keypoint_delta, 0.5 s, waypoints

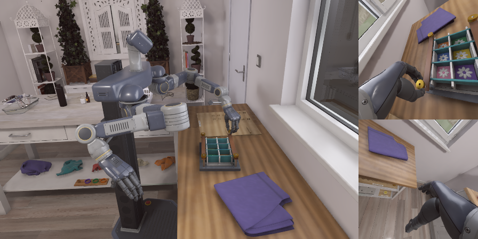R -217 552 686, 0 100 0, 90 0 -43, 96, tips 15 -12 123, 21 106 124, 4 106 125, -13 107 122, -28 104 102. L 271 646 1297, 0 100 0, -49 0 87, 20, tips 15 -28 125, 24 -63 126, 6 -63 125, -10 -43 56, -22 -42 51. Base. Camera 755, -2 40 92, 100 5 0

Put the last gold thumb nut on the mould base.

R500500500500500499500500499t500500500 L500510500507500487493500513t502489497i498508498m500503499r500500500l500500500 B500500500
